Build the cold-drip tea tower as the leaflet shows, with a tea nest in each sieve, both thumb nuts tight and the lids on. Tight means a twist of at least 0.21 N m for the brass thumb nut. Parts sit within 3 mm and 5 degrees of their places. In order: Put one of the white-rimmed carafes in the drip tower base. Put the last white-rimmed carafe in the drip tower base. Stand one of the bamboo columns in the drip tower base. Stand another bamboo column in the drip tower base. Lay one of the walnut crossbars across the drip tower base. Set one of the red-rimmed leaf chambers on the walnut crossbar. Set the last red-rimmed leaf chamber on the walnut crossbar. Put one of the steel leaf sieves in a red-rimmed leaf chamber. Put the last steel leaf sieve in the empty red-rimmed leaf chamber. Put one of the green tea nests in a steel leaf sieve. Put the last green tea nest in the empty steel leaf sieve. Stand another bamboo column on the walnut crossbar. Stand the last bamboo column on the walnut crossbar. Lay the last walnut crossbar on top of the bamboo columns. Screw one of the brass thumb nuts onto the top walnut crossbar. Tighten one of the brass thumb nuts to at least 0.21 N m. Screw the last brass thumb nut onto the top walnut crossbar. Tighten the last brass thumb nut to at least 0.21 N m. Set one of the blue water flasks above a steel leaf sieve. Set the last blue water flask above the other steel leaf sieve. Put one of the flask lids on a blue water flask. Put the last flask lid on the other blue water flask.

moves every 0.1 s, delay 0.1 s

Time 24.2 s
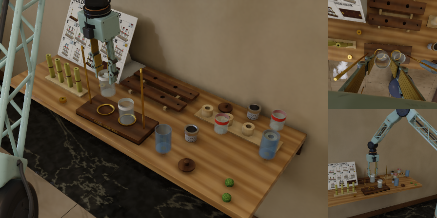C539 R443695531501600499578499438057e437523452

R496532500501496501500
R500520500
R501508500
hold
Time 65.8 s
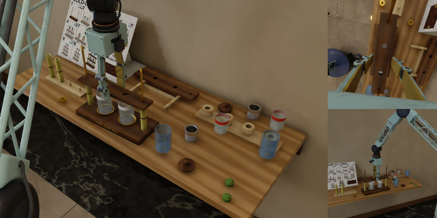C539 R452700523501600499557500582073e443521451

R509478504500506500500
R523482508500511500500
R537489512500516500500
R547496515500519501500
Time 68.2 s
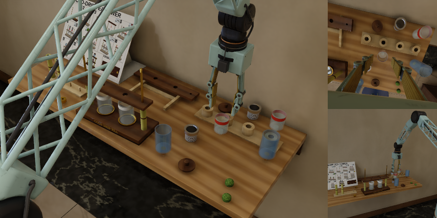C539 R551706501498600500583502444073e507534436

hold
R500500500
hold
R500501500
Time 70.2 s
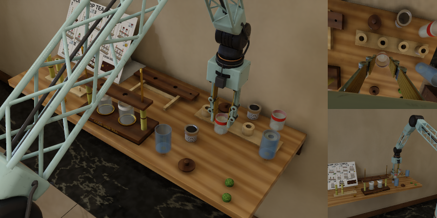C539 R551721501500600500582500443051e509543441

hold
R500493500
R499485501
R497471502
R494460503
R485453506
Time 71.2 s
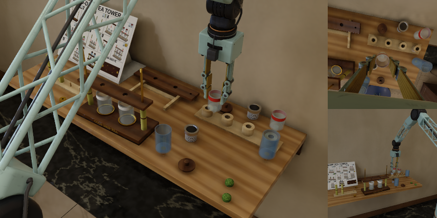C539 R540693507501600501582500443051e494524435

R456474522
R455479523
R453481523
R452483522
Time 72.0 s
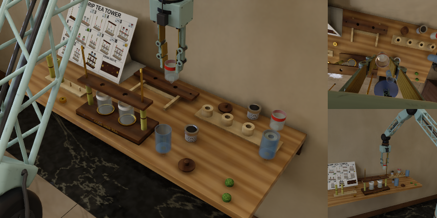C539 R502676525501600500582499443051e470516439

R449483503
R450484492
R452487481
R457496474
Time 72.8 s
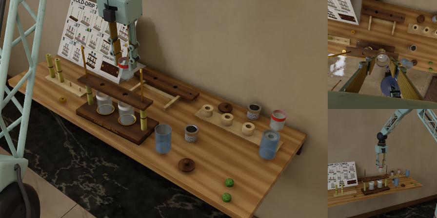C539 R464673515501600501582500443051e448505434

R498519498
R500507499
R500502500
R500500500
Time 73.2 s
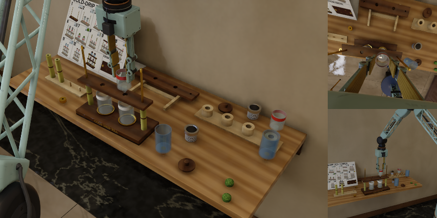C539 R463680515500600500582500443051e448508437

hold
R500501500
R500505500
R500510500500500499500
R500514500
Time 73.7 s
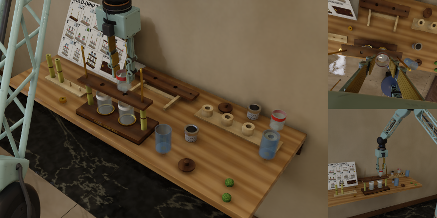C539 R463682515500600500582500443051e449509438

R499516500500500499500
R500514501
R500510500
R500505499
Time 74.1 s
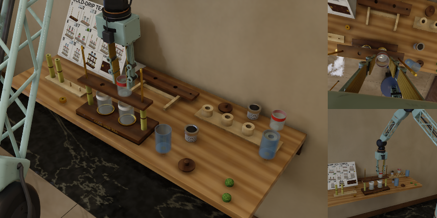C539 R463688515501600500582499443051e449512442

hold
hold
R500501500500500500516
hold
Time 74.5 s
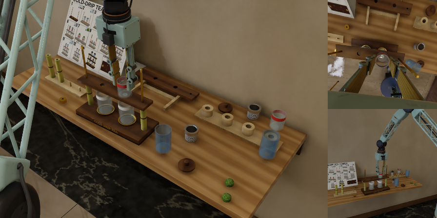C539 R463689515501600500582499443051e449512442

hold
hold
hold
hold
R500493500
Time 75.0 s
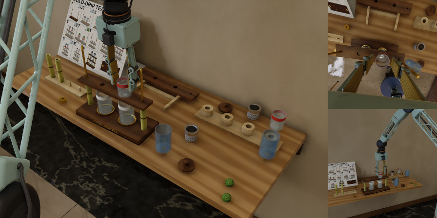C539 R463689515501600500582499443067e449512442

R500485500
R501471500
R502460500
R505451500500500500500
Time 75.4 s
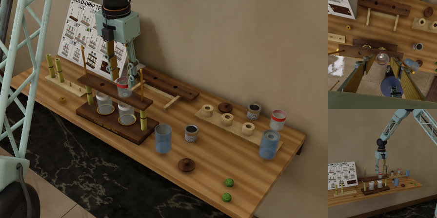C539 R463680515501600500582499443067e448506436

R511448500501500499500
R520451499
R529455498500500500500
R540465498500500500500
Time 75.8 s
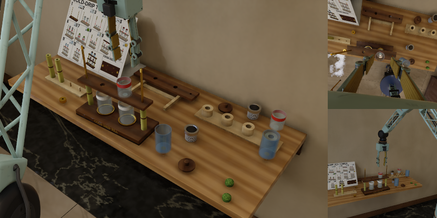C539 R467661514502600502582499443067e448498426

R547474497500500499500
R552484497501500499500
R555492498
R556499497501500498500
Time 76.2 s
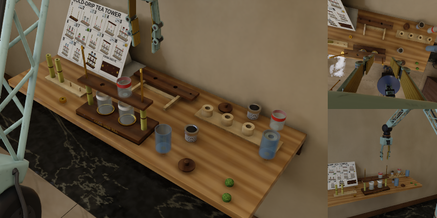C539 R486649513502600504582500443067e456494419

R555504497501500498503
R555508496501501498503
R555511497501501497500
R553514497501500497500
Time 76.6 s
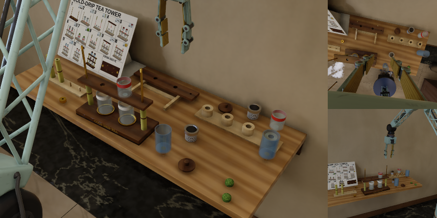C539 R510650512503600505582501443069e469498419

R553516497502500497500
R554517497
R553517496502500498500
R552519497502500497500
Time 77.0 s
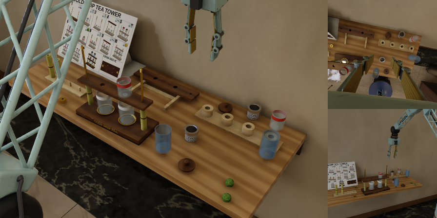C539 R533656510504600506582500443070e482504421

R552520497
R551521498502500497500
R552522497502501497503
R550523496502501497500
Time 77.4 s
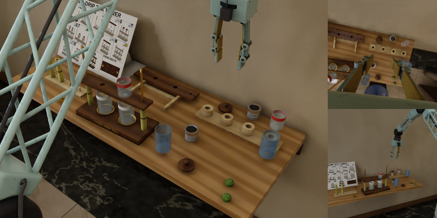C539 R556664509505600508583500444070e496513422

R549525498503500497500
R549527498
R548528497
R546531498502500497500
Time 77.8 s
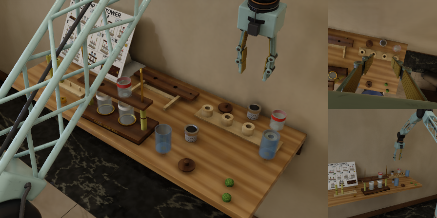C539 R577674507506599510582501443073e509524424

R544535498503500497500
R540539498
R536542498503501497500
R526544499
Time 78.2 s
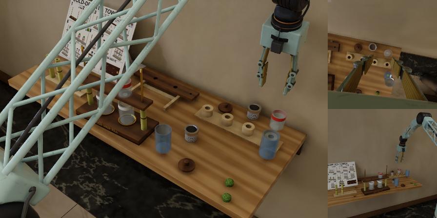C539 R596689506507599512582501443073e523538426

R517542499
R508533500502500497500
R502520501
R499508500
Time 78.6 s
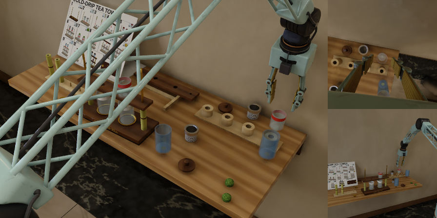C539 R605707505509599514582501443073e531551428

hold
hold
hold
hold
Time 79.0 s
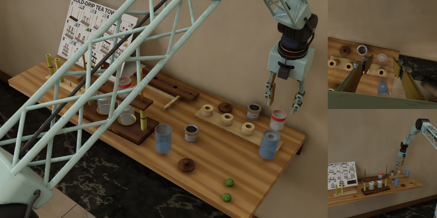C539 R604708505510598514582500443073e530551428

R500505500
R499509500
R500516500
R500520500
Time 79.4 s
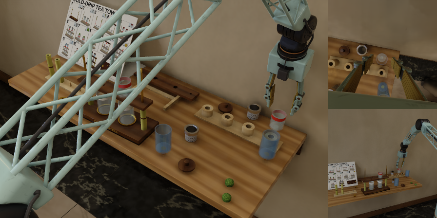C539 R604710505510598514582500443073e531553429

R500522501
R500520501
R500514500
R500509499
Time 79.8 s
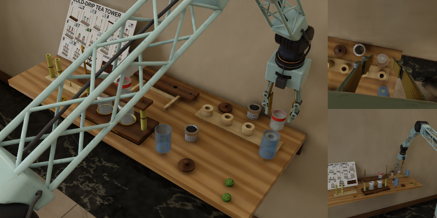C539 R604719506510599514582500443073e533558431

hold
R500501500
hold
R500500500500500500468
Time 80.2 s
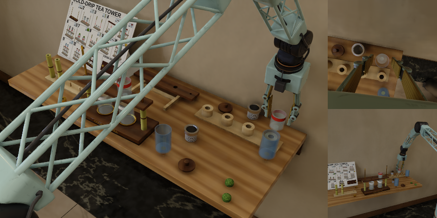C539 R604721505510598514582500443073e533559431

hold
hold
hold
hold
hold
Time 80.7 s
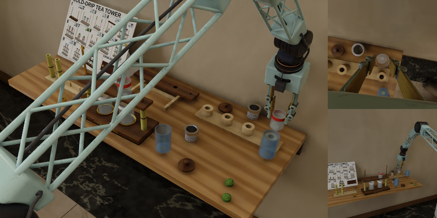C539 R604721505510598514582500443051e533559431

hold
hold
R500494500
R499486501
R497471501
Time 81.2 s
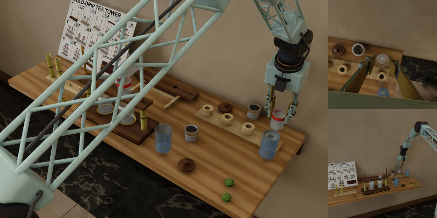C539 R604718506510598515582500443051e533557430

R493461501
R483454502
R474455503
R466458505
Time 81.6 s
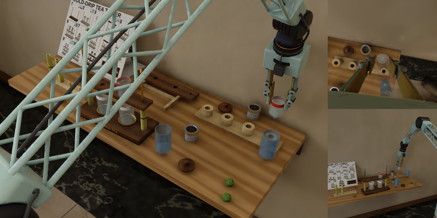C539 R597700507511598515582500443051e525542427

R461462505
R456467506
R454471507
R452474507
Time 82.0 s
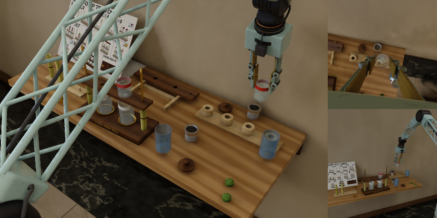C539 R582687509512598515582499443051e515531426

R451477507
R449479507
R449481507
R449482507
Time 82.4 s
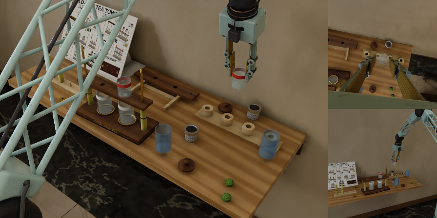C539 R558676512512598515582499443051e497516426

R448483508
R447485508
R447486507
R447487508
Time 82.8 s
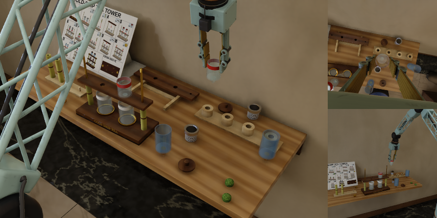C539 R536669516512598515582499443051e483508425

R447488507
R446489508
R446489507
R446490508
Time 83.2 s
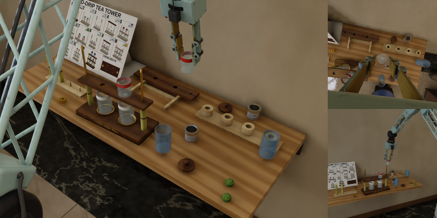C539 R516664519511598515582499443051e473504425

R446491508
R446492508
R446494508
R446494507
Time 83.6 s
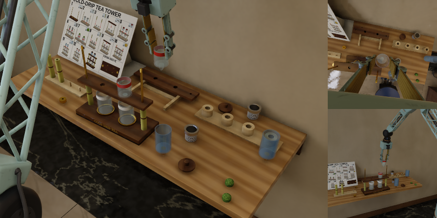C539 R490660523511598514582499443051e456499425

R446496508
R446499508
R446502508
R447505507
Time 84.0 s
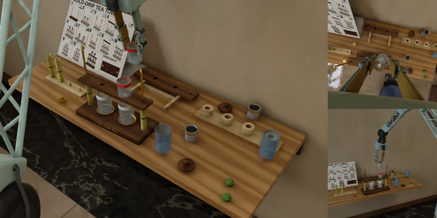C539 R466660526511598514582499443051e443498427

R448510507
R451519507
R455527507
R467534505
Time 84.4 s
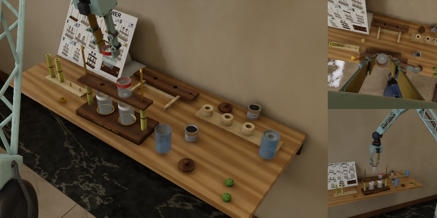C539 R448665529511598514582499443051e435500430

R480537503
R492530501
R498519500
R501507499
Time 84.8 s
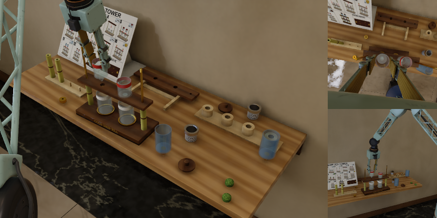C539 R440679530511598514582499443051e429508439

R501502499
hold
hold
R500505501
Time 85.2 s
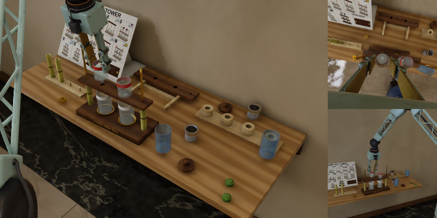C539 R440680530510598514582500443051e430508440

R500510500499500499500
R500516500
R500517500
R500514500
